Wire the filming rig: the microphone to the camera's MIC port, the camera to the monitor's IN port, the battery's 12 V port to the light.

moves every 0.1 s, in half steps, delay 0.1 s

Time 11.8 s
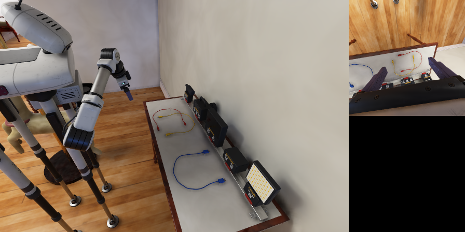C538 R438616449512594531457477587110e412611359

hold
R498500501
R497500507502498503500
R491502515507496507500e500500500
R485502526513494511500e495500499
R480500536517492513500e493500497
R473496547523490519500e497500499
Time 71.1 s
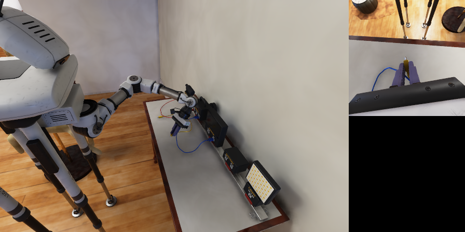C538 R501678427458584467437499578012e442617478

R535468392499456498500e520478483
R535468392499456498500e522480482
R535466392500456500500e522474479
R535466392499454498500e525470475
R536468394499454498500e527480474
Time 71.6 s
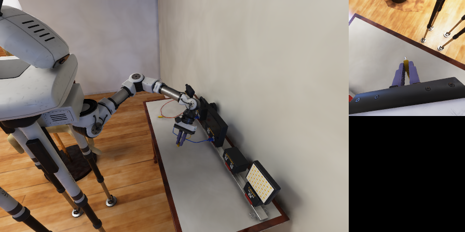C538 R510669398474584453412499548012e448610472

R536468394499456498500e529492475
R539466394499456498500
R537466395499456498500e536488466
R537466395499456498500e539484460
R538466397499456498500e540482454
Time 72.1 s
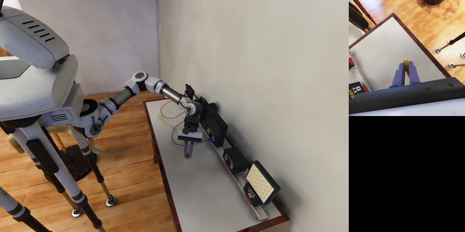C538 R519660370494584447400499510012e457607464

R538466397501456497500e541472444
R536466398501454497500e543480441
R536466398499454498500e549492435
R538466397499456498500e553504430
R539466399499456498500e554504420
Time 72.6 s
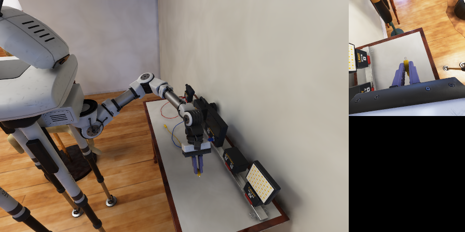C538 R528651343516584449405500470012e469603447

R542470400499452498500e550498409
R546474402499446498500e545492397
R554484408501440497500e542496388
R563496419501436497500e540508382
R570516438499432498500e533516386
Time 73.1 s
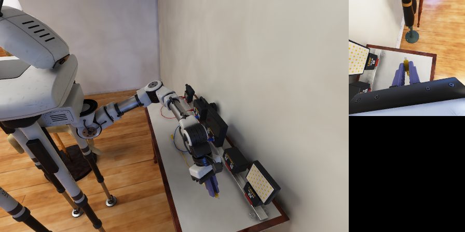C538 R539645318537584461428500430012e481604420

R572534461500430500500
R575554489502430499500
R577568511501432497500
R576580533501438497500
R569584547502444499500e509540453
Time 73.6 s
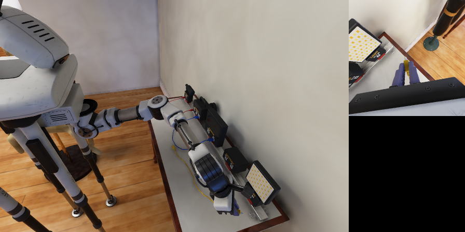C538 R558657311552584489481499402012e485610398

R561580554502452499500e506536464
R551574553502458499500
R543562547502466499500
R533552538500474500500
R525538529500480500500
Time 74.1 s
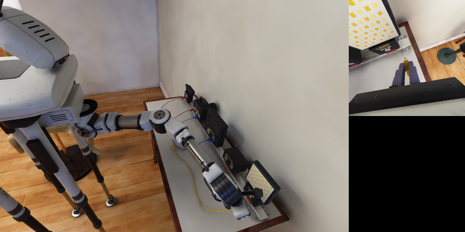C538 R572676323553584510519500402012e487620390

R517526520500486500500
R508514509
hold
hold
hold
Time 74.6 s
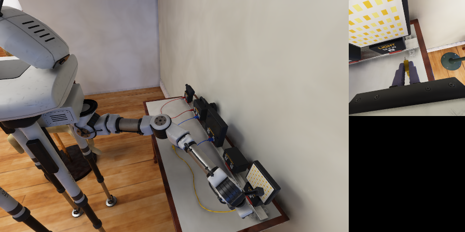C538 R575681327552584514527500404012e487623388

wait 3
R504504510500498500500
R505508520
R504510530
R503510531e502494529
R504510530
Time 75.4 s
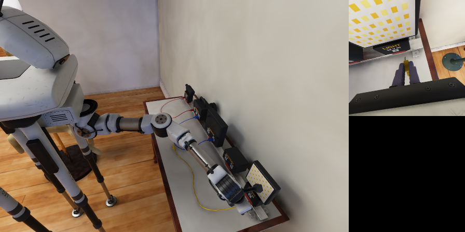C538 R576683332552584514527500404012e487623393

R505510527
R505508523
R506506517
R509502511
R511502507
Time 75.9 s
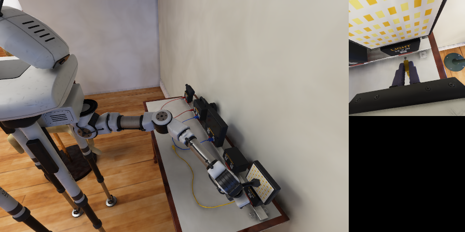C538 R577684337552584514527500404012e488623396

R512500504
R512500504
R512500504
R511502503
R511500503
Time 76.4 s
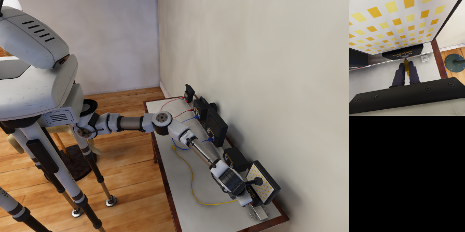C538 R581685338551585514528500404012e488625395

R511500503
R514500503
R516500504
R519500505
R520500506
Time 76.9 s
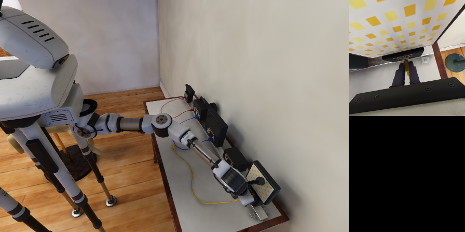C538 R582685339550585515528500404012e488626393

hold
hold
R507500500
R502500499
R497500499
R496500498
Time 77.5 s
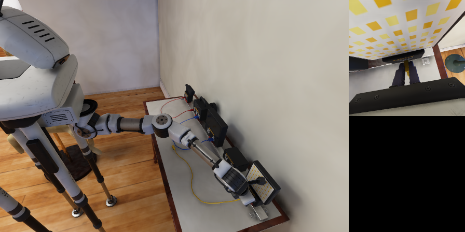C538 R583685339552584515528500404012e488626394

R495500499
hold
hold
R499500498
R502500499501500502515
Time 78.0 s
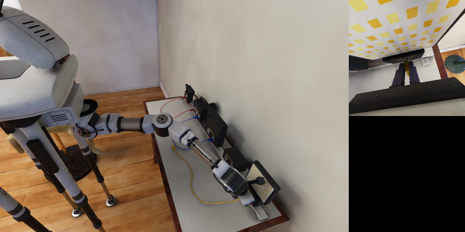C538 R583685339552584515527500404012e488626394

hold
hold
hold
hold
hold
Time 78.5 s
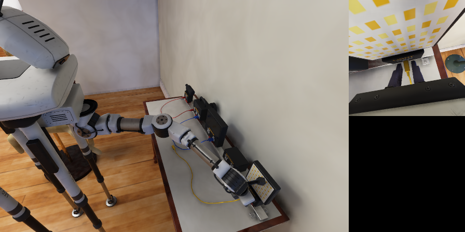C538 R583685339552584515527500404027e488626393

hold
hold
R486478499500498500500e497474511
R467458504500494500500
R446450526500484500500
R430460550498470501506
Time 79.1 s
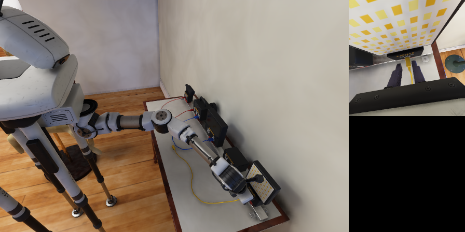C538 R576678340551584517532500405027e487619399

R424474572498460501500
R422486583499456503500e489464566
R422494587501454502500e485466563
R422496587501452502500e482472563
R421498586498452501500e483478560
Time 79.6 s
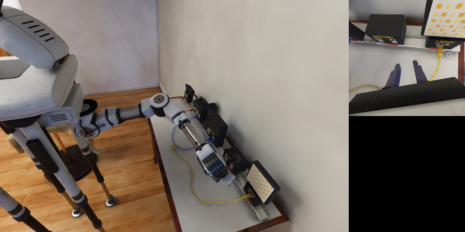C538 R557674361541585534565500424033e484610416

R419502587498452501500e481482561
R419506587499452503500e480486559
R420510584499452503500e476490561
R420514584499452503500e475494560
R420516584499452503500e474498561
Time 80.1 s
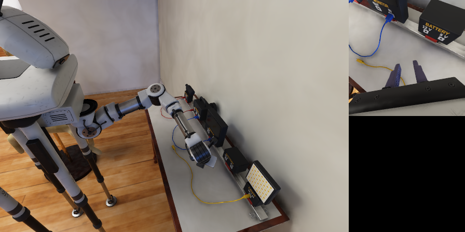C538 R536675383523585547591499458033e478606433

R419518582498452501500e470500563
R421520581500454500500e469502561
R421522581500454500500e464504564
R420524580498454501500e462504561
R421526578498454501500e457506564
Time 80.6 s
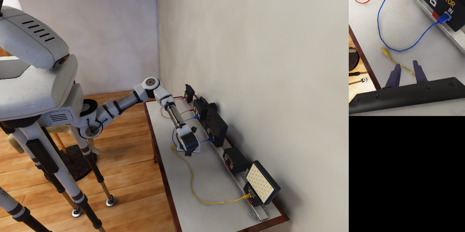C538 R516681405502586551600499497033e469606450

R424526575498454501500e454510563
R434524564498460501500e456508555
R449520550498470501500e464504541
R473510528501484502500
R490504511501494502500
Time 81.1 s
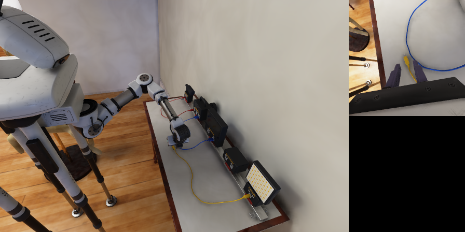C538 R502686420487586549596500527033e459608462

hold
hold
hold
R499512503500500500492
R498526508
R496536512497500499500
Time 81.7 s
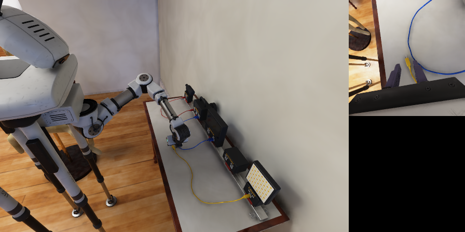C538 R501688420486586549596500528033e459609462

R496538512
R496534509
R499526505
R499522503
R499518503
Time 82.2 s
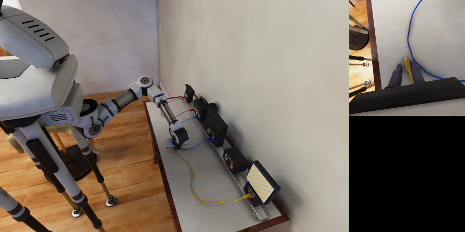C538 R501696423486587548596500528025e459614464

R499510503
hold
R500500500
R500500500500500500475
hold
R500500500
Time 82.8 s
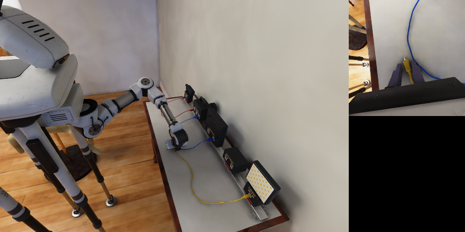C538 R501698423486587548596500528025e459615464

hold
hold
hold
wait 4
R502474496e499478494
R507448489500504500500
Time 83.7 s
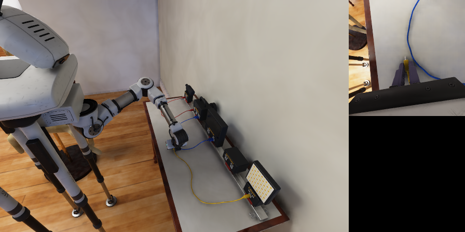C538 R501696423486587548596500528012e459613464

R528430473500516500500
R549432461500530500500
R570450450501542502500
R582466445503550501500e538484451
R587476442500554500500e537488449
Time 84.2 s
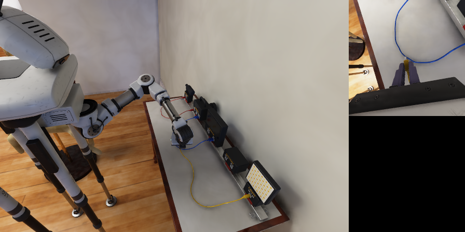C538 R514682412500587550600501499012e465607455

R585480443499554498500e529490456
R582484445499556498500
R578488448500556500500
R574492448500556500500
R572498449499554498500
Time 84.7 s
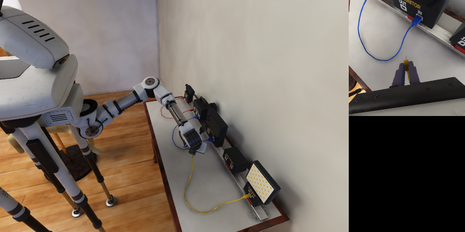C538 R535678398523587544588501452012e472606446

R569502451499554498500e514506480
R567504452500554500500e511506484
R563506454500556500500e511508487
R561508454499556498500
R556510457499552498500
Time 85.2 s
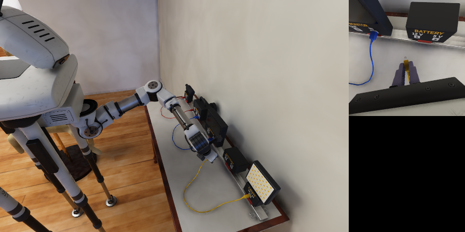C538 R552678385542587528554501416012e475609441

R549510461499548498500
R540510469500538500500
R529506478500528500500
R514504489
hold
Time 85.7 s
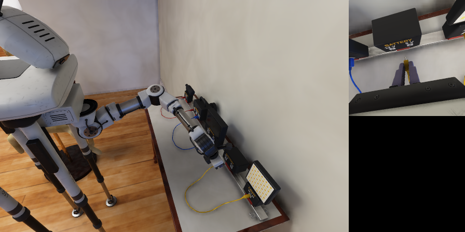C538 R561680378548586514527500404012e477614440

R500500500
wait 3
R500500500498502501500
hold
R500500500500500500500
hold
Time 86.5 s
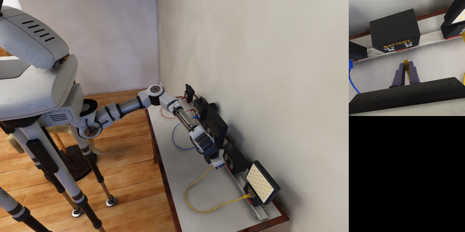C538 R561680378548587513527500404012e477614440

hold
hold
R502504511e496496505
R504508521e493496511
R504508530
R503508531
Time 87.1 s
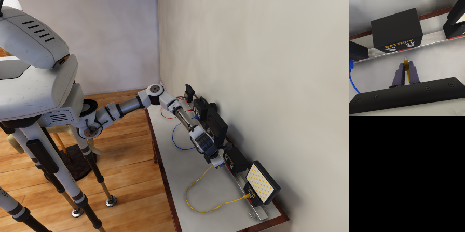C538 R561681381548586514527500404012e476613442

R503510531
R505510527
R507508524
R507504519
R509502511
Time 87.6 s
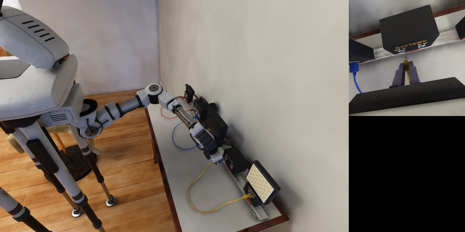C538 R563683388548586514527500404012e474615446

R510502505499500498500
R511500503
R512500504
R512498504
R511500503
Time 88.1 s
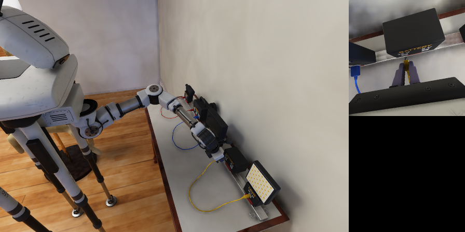C538 R565684389549586513527499404012e474616446

R511500503e503496493
R511500503
R514500503
R516500504
R519500505
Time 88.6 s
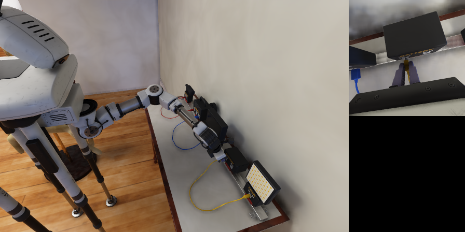C538 R567684390548587513527500404012e475616444

R520502506
hold
hold
R507500500
R502500499
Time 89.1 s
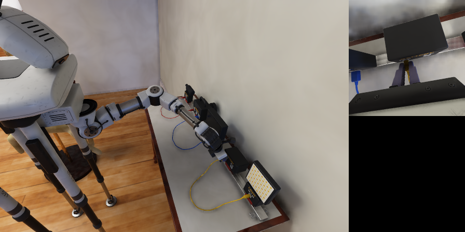C538 R569684390548587513527500404012e475617444

R497500499
R495500499
hold
hold
R499500498
R500500500501500502515
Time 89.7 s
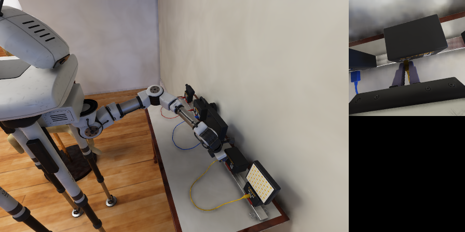C538 R569684390549586513527499404012e475617445

hold
R500500500
hold
hold
hold
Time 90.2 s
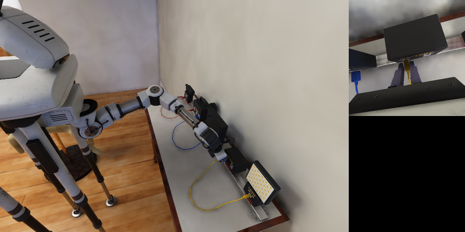C538 R568684390549586514527500404027e475617444

hold
hold
R486478497
R470454490e484466512
R448432485e475448517
R434428480500500500540e471442518
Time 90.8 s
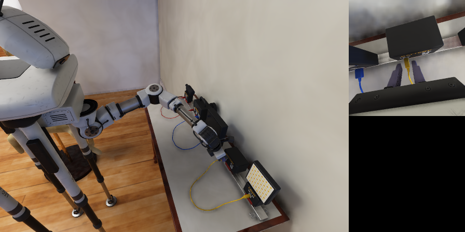C538 R564677389549586514527500404027e472611446

R424428479500500500540e469450522
R420434476499500503540e475478525
R429444480499500503540e480490521
R446456484500500500540e487500517
R470476490500498500531e495504508
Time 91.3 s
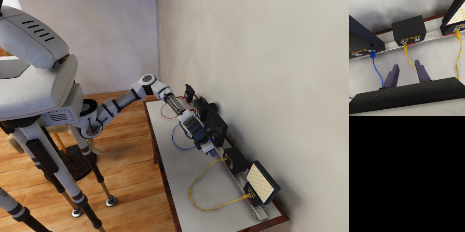C538 R545660384549586513526500404056e466604452

R491492496
hold
hold
hold
hold
